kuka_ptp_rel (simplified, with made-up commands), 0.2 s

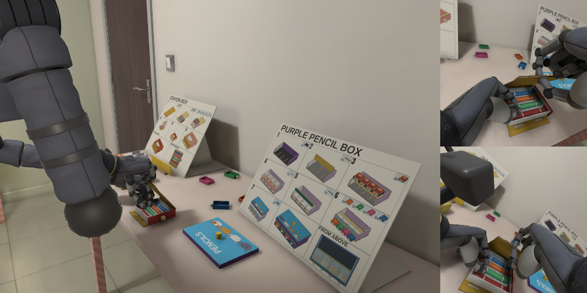R joints 7 15 -64 103 -50 -81 82, 431 -41 103, 44 -11 -89, 87 -21 45, 0, tips 19 42 106, 20 56 108, 6 45 63, -10 43 56, -22 42 51. L joints 6 17 -36 78 75 -31 -5, 437 -10 25, -19 -75 -63, -97 25 0, 0, tips 16 -36 125, 16 -57 125, 7 -44 74, -10 -40 66, -21 -39 60. Torso joints 814. Base. Camera -131 -782 506, 74 60 -29, 63 -77 0

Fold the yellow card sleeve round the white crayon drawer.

R: PTP_REL {A1 -1.23, A2 -0.07, A3 -3.66, A4 -3.06, A5 -7.87, A6 -0.75, A7 5.89}
L: PTP_REL {A1 0.02, A2 -0.08, A3 0.01, A4 -0.21, A5 0.19, A6 0.03, A7 -0.29}
L: GRIP(4.8)
SET_torso({t1 0.8})
